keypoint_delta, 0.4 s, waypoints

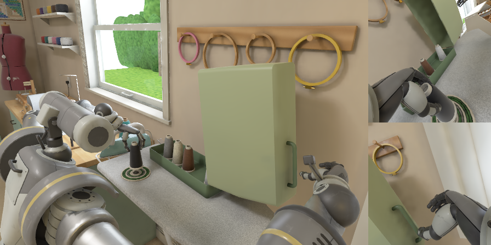R 326 328 560, -16 40 90, 95 -19 25, 44, tips 12 11 104, 18 68 105, 4 68 105, -10 68 102, -24 70 91. L -208 472 986, 17 97 -18, -97 14 -18, 39, tips 13 -13 105, 18 -64 105, 3 -65 105, -10 -58 103, -23 -59 92. Camera 1478, 0 34 94, 100 -1 0

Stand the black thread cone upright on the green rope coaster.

R500500500496501499505499501t500499500i500499501m500500500r500500500l500500500 L496508501513499503485503498t501482497i500511498m500506499r500500500l500500500
